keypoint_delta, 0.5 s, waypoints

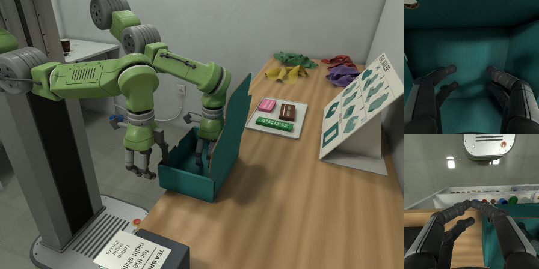R -131 445 559, 0 100 0, 40 0 92, 0, tips 19 -8 146, 18 5 147, -18 58 147, -18 -2 145. L 38 499 694, 1 100 -1, 43 0 90, 55, tips 18 35 147, 18 -36 147, -18 -34 147, -18 37 147. Base. Camera 1317, 1 51 86, 100 -2 0

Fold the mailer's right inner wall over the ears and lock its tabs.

R508504504498500495502500503t500503499i500494498m500498501r500501500 L498522506490499489503500516t501497499i500508499m500505499r500494499 B500500500
